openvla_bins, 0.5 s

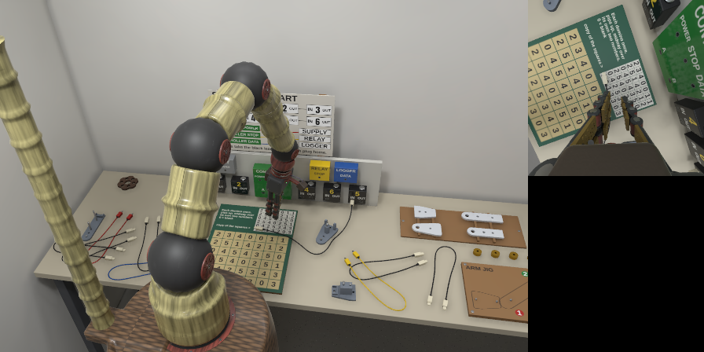R 37 114 1702, -9 71 69, 48 -58 66, 21. Base. Camera 1264, -5 -77 -63

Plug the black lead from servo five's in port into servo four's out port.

101 149 139 126 109 113 40 128 128 128
